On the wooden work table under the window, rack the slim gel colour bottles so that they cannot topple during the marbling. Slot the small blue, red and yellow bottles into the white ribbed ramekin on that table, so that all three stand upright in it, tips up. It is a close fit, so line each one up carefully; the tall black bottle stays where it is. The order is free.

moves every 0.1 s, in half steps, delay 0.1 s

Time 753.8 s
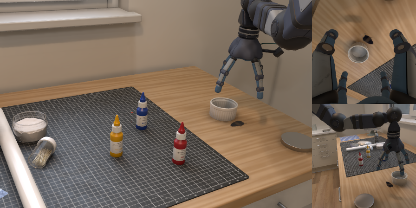C525 R573603518500600500414500449150t500414647i586500647m500586647r414500647e578544451

hold
Ri503500499r497500499
Ri511500495r489500495
Ri517500491r483500491
Ri519500489r481500489
Ri514500491r486500491
Ri512500491r488500491
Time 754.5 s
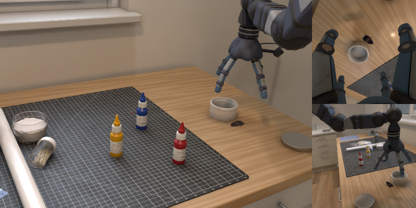C525 R573603518500600500414500449150t500414647i603500638m500586647r397500638e578544451

Ri509500493r491500493
hold
Ri504500497r496500497
R489498494t500504500m500496500
R476496485500498500500t500507500m500493500
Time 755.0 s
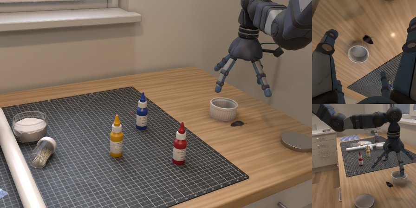C525 R573603518500600500414500449150t500414647i615500629m500586647r385500629e578544451

R454494470503494500500t500510500m500490500
R437490456504492501500t500510500m500490500
R426488445503492503500t500509500m500490500
R423486439502492501500t500507500m500489500
R425486434502490501500t500505500m500489500
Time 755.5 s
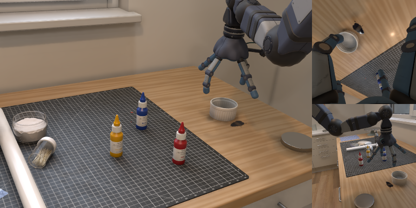C525 R557601507499600503417501445126t500429647i615500629m500571647r385500629e573550443

R428488430503490503500t500505500m500489500
R433492424506490505500t500506500m500489500
R435494421509490505500t500507500m500489500
R441496418511490506500t500508500m500489500
R446498417509490508500t500508500m500489500
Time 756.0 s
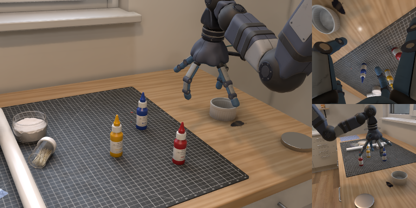C525 R538598487496599510422503437101t500438647i615500629m500555647r385500629e568559427

R453502412506490508500t500508500m500488500
R455502409504488508500t500508500m500488500
R461504409502488507500t500507500m500488500
R468506409499490504500t500508500m500488500
R477508424497490503500t500510500m500488500
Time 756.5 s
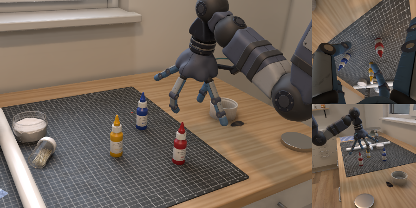C525 R526598463489598515429502430072t500450647i615500629m500538647r385500629e570565409

R486506445499492502500t500511500m500494500
R493502468499496502500t500511499m500495499
Rt500511499
Rt500511500
Rt500506498i499500501m500489496r501500501
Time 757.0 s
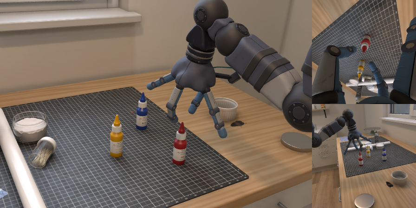C525 R523599452487598513432501427046t500466646i615500629m500529646r385500629e574567402

Rt500499500i499500500m500499500r501500500
R500508503497500497500t500501500i499500500m500501501r501500500
R501520506494502495500t500504499i499500500m500497499r501500500
R499536507494502495500t500514495i497500503m500483492r503500503
R501554506495500496500t500500501i502500499m500502501r498500499
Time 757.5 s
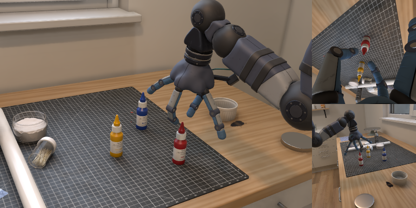C525 R523602453490599510431500427036t500472645i613500630m500524645r387500630e573567403

R502558501498500496500t500497502i502500499r498500499
R500548500t500494503
R500530500
hold
R500502500m500501500
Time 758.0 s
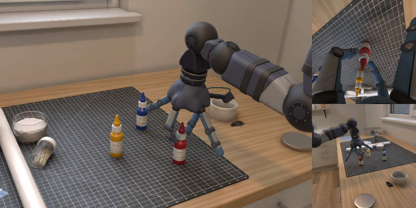C525 R524614454492599509431501427039t500472646i615500629m500527647r385500629e574567402

R500500500
Rm500499500
Rt500503500m500495500
Rt500507500m500492500
Rt500510500m500489500
Rt500511500m500494499
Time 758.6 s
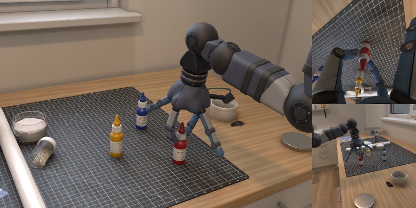C525 R524614454492599509431501427030t500476646i615500629m500523647r385500629e574567401

Rt500505500m500494499
Rt500500499m500497499
Rt500504497i498500501m500489495r502500501
Rt500510494i495500504m500483491r505500504
Rt500513494i494500505m500481490r506500505
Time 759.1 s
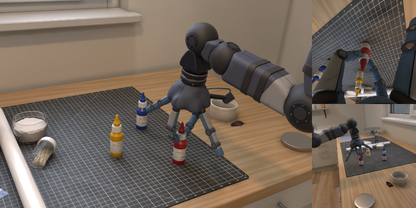C525 R524614454492599509431501427020t500481646i613500630m500517646r387500630e574567401

Rt500513494i494500505r506500505
R500494500i494500505m500483491r506500505
R500484500i494500505r506500505
R502474510500504500500i493500505r507500505
R509464520500508500500
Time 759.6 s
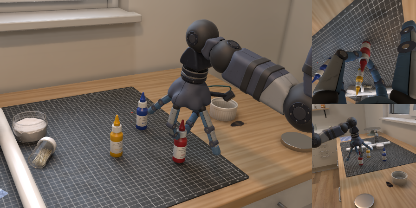C525 R524611454492599509431501427018t500482646i605500637m500516646r395500637e574567401

R516458537500512500500
R525460552500516500500i496500502m499483491r504500502
R537470569500522500500i496500502r504500502
R549484579498528499500i496500502r504500502
R556492583500530500500i495500502r505500502
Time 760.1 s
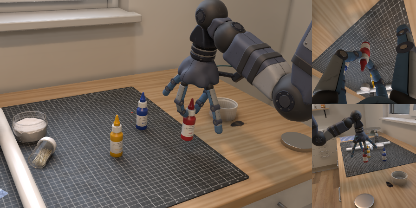C525 R531602467493599510421500439018t500482646i597500642m500516646r403500642e571566409

R562494579500528500500
R567496573501528498500i495500502m500483491r505500502
R571496571501528498500i496500502r504500502
R575496566501526498500
R577496563501526498500
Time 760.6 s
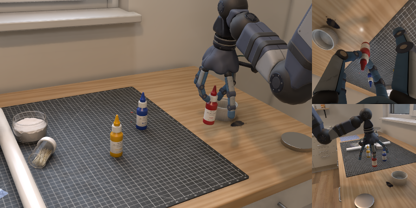C525 R549601488495599511407500463018t500482646i591500644m500516646r409500644e572562421

R581496556501526498500
R582496552501526498500
R574496542500522500500
R561498532500518500500
R546498522501512498500
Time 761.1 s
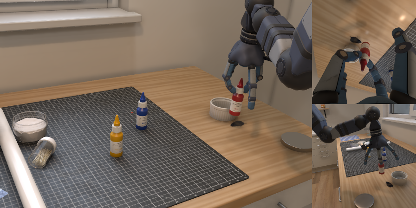C525 R570600502498599511401500484018t500482646i590500645m500516646r410500645e578559431

R530498514501508498500
R516498508
R506500502501502498500
hold
hold
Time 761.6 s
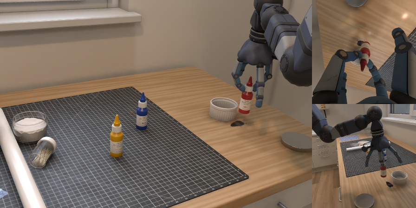C525 R576600504499599512401501490018t500482646i590500645m500516646r410500645e580558433

hold
hold
B501500500
B509498500
B524495500
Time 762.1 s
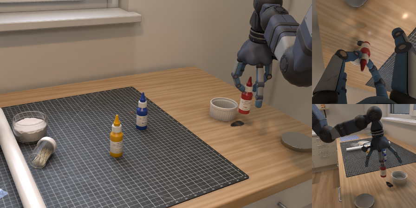C525 R576600505499599512401501490018t500482646i590500645m500516646r410500645e580558433

Rt500513493m501484492 B539491499
B545490499
B543490499
B532493500
Rt500512494m499483491 B516496500
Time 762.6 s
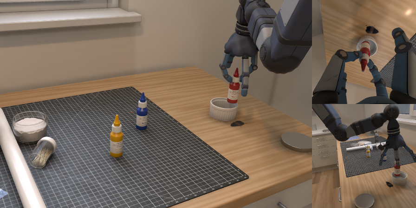C525 R569600525499599513401501490018t500483646i590500645m501517646r410500645e575558451

hold
R503500497
hold
hold
hold
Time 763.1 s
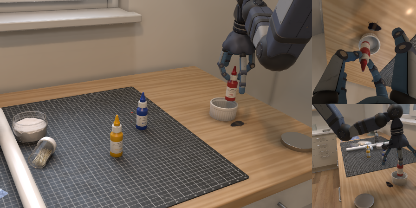C525 R569600527500599512401501490018t500483646i590500645m501517646r410500645e573558455

hold
hold
hold
R498510499
R500520497
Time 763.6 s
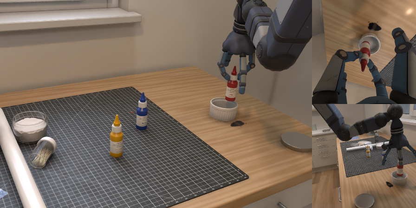C525 R569600527499599513401501490018t500483646i590500645m501517646r410500645e573558455

R500526497
R503528500
R504532501
R506534499500502500500
R503528500
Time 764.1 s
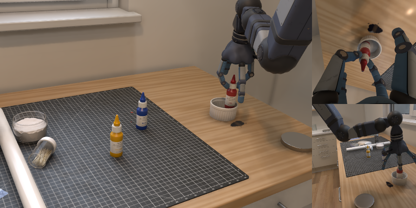C525 R569608527500599512400501490018t500483646i590500645m501517646r410500645e574559453

R503520500
R500510500m498483491
hold
R500500500
hold
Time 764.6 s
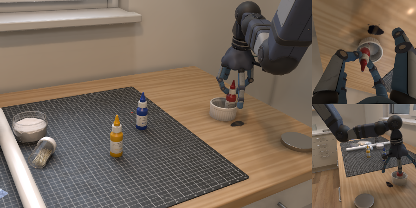C525 R570612526500599512400501491018t500483646i590500645m499517646r410500645e574559453

hold
hold
R499500502t500508496m501488495
R499502502t500502499m500497499
Rt500499500m500501500
hold
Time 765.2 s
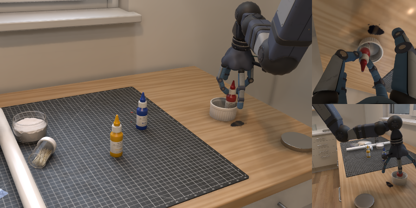C525 R570612527500599512400501491019t500482646i590500645m499517647r410500645e574559453

Rt500499499m500500499
Rm500500499
Rt500496500m500503500
Rt500491501i510500495m500509500r490500495
R500498500i516500491r484500491
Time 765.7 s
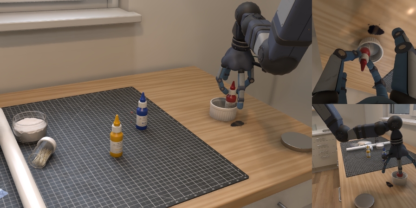C525 R570612527500599512400501491024t500479645i590500645m499519646r410500645e574559453

R500492500t500495500i516500490m501506500r484500490
R500474500t500499500i513500491m501503500r487500491
R493452499500498500500i511500492r489500492
R476434498498490499500
R454434496498480499500i505500496r495500496
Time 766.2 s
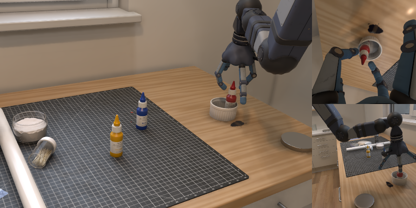C525 R569607526500599513400501490040t500472646i610500633m500528646r390500633e574559453

R430458494496472499500
R415484490494466498500
R409498485496462499500
R411502479496462499500
R412504475496464499500
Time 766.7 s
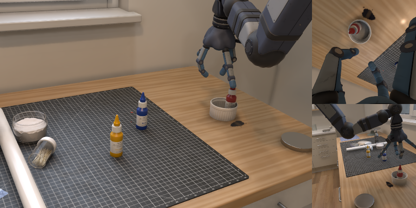C525 R550597524498600509407502464040t500472646i614500630m500528646r386500630e566556457

R413504473497464497500
R414504469497462497500
R416504467496462499500
R417504463496464499500
R418502459496464499500
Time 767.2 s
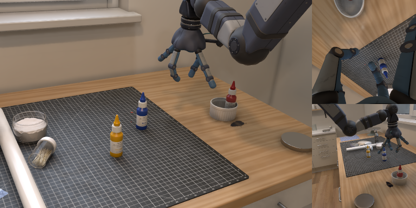C525 R527598516498600505425502434040t500472646i614500630m500528646r386500630e556555455

R420504453496464499500
R424504451497464497500
R428504449498464499500
R434502451497466500500
R450502460496474499500
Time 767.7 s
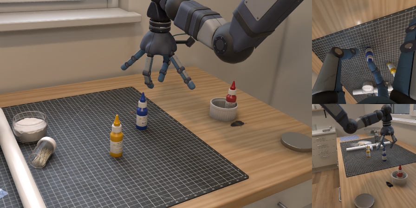C525 R505599503500600502452502412040t500472646i614500630m500528646r386500630e546553452

R467500473498482499500
R485500487
hold
hold
R503516500
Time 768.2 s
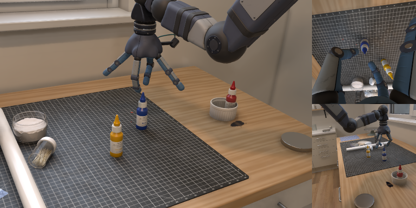C525 R498599497500600501465501406040t500472646i614500630m500528646r386500630e542553450

R503532500
R504546498
R501550498
R501546498
R500536500
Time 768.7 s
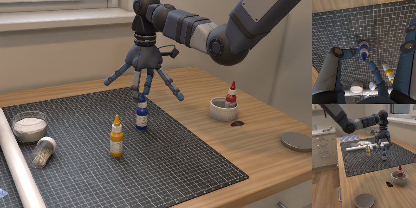C525 R498608497500600500465500406040t500472646i614500630m500528646r386500630e544554448

R503520500
hold
R500500500
hold
Rt500501500m500498500
Rt500505500m500495500
Rt500508500m500492500
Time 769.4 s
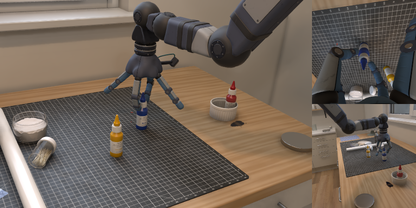C525 R498613497500600501465501406039t500472646i614500630m500528646r386500630e544555448

Rt500510500m500489500
Rt500502500m500498499
Rt500505498i499500501m500491497r501500501
Rt500510495i496500503m500485493r504500503
Rt500514494i493500506m500481491r507500506
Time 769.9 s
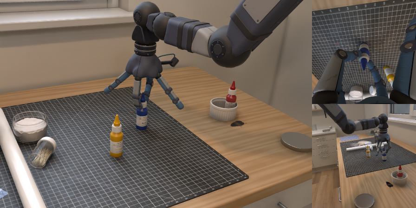C525 R498613497500600501465501406023t500480646i614500630m500519646r386500630e544555448

Ri493500505r507500505
R500490500i494500505r506500505
R502480504t500511494i494500505r506500505
R510468513500504500500i493500504r507500504
R522460523500508500500i495500504r505500504
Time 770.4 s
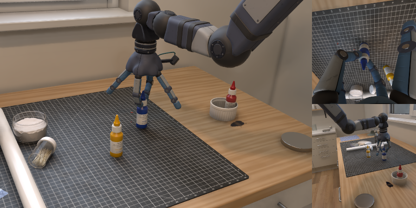C525 R498611497500600501465501406018t500482646i606500637m500517645r394500637e544554448

R536458538500514500500i495500503r505500503
R549462550498518499500i494500503r506500503
R564472560498522499500i496500502r504500502
R576484565500524500500i496500502r504500502
R584492561500526500500i496500502r504500502
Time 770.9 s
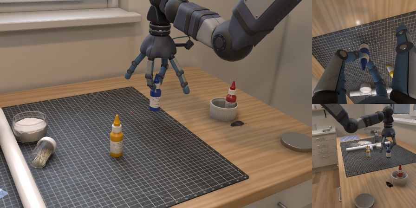C525 R510602508500600500452500412018t500482646i596500642m500517645r404500642e548553454

R584494558500526500500
R588496554501526498500
R590496548501526498500i497500501r503500501
R589496539500524500500
R587496535500522500500
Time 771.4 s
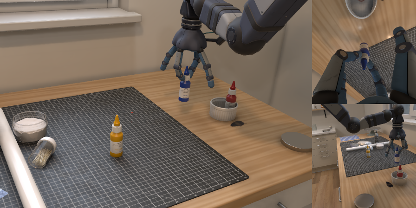C525 R533600523500600500432500427018t500482646i592500644m500517645r408500644e557551462

R585498525501522498500
R578498515501520498500
R567500506500516497500
R554500503498514499500
R538500500500510500500
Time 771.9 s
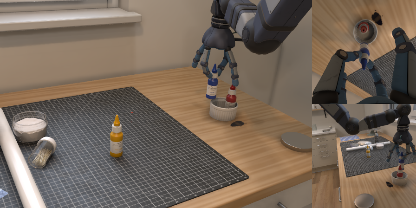C525 R555600529500600500419500441018t500482646i590500645m500517645r410500645e567551465

R526500500500506500500
R511500499
hold
R500500500501500498500
R500500500
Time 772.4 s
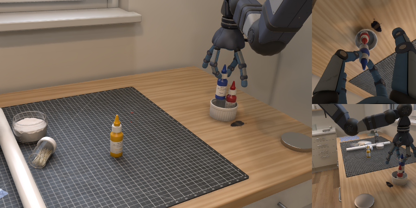C525 R561600529500600500416500445018t500482646i590500645m500517645r410500645e570552464

hold
hold
hold
R503510500
R504520498
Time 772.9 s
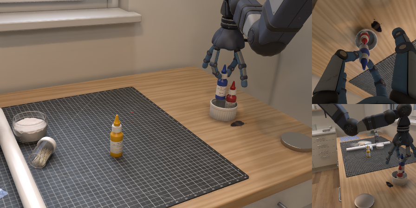C525 R561600529500600500416501445018t500482646i590500645m500517645r410500645e570552464

R504526498500502500500
R503530503
R503534505
R502532507
R501528506
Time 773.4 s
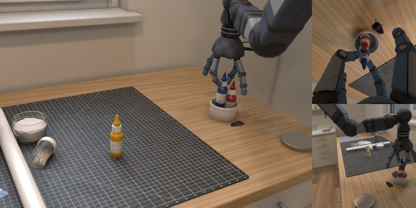C525 R562607529500600500416500446018t500482646i590500645m500517645r410500645e570552463

R500522503
R500512500
hold
hold
R500500500t500508496i499500500m500487494r501500500
R500502500t500503499i499500500m500496498r501500500
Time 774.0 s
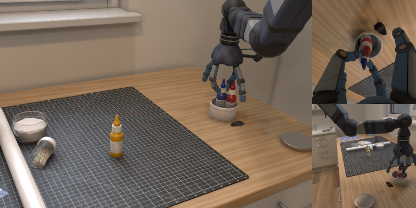C525 R562612530500600501416501446019t500482646i590500645m500517646r410500645e570552463

Rt500499500i501500500m500501500r499500500
Ri501500500r499500500
Rt500499500m500501500
hold
Rt500497500m500503500
Rt500492500i508500496m500508500r492500496
R500498500t500492500i514500492m500509500r486500492
R500492500i518500489m500507501r482500489
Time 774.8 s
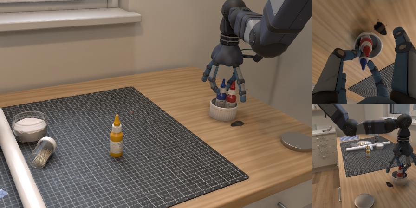C525 R562612530500600500416501446031t500476646i594500643m500523646r406500643e570552463

R500476500t500498500i514500490r486500490
R494456498i511500492r489500492
R480436496i507500494r493500494
R458432489
R430454479500498500500i501500499r499500499
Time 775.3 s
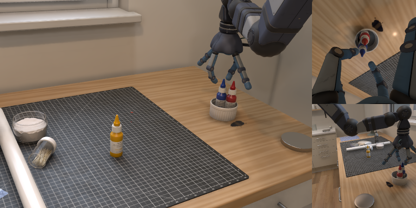C525 R559601529500600501416501446040t500472646i613500630m500528647r387500630e569552464

R409482469
R402498462499498502500i502500498r498500498
R403500457500496503500i504500496r496500496
R406502451
R408504448502498501500i503500498r497500498
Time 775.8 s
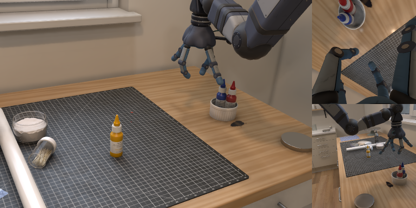C525 R535597520500600502417501444040t500472646i611500632m500528647r389500632e560553460

R412504444502496501500
R416504439502496504500i504500496r496500496
R419504434502498504500i502500498r498500498
R423502430502498504500
R426502427500496503500
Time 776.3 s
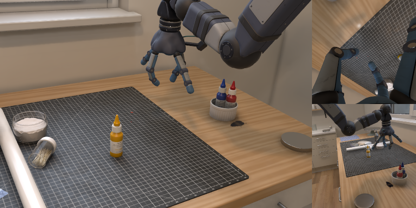C525 R512598503498600504418501442040t500472646i614500629m500528647r386500629e551556451

R430504422500496503500
R434502420499496504500
R437504415499498504500
R443504412499498504500
R448504409499496504500
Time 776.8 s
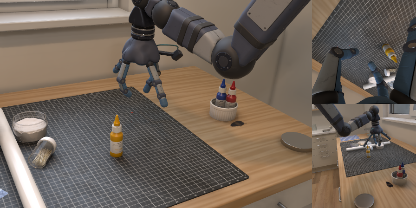C525 R493599481496600505420499440040t500472646i615500629m500528647r385500629e546558440

R455502409499496504500
R462502417
R473502434497498503500
R484502456
R494502479499498502500
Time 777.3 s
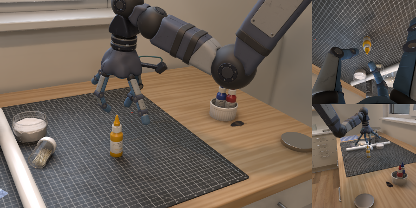C525 R483599460493600504422497438040t500472646i615500629m500528647r385500629e544560430

R497500495
hold
hold
R502514501
R502530501
R502546501500500497500
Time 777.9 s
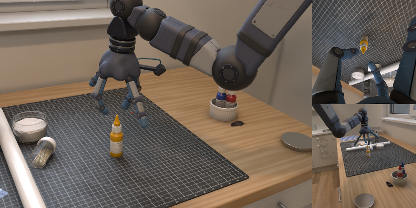C525 R482600458492600504422496437040t500472646i615500629m500528647r385500629e544561429

R502552501500502497500
R503546503498502499500
R504536501498500499500
R500520500
hold
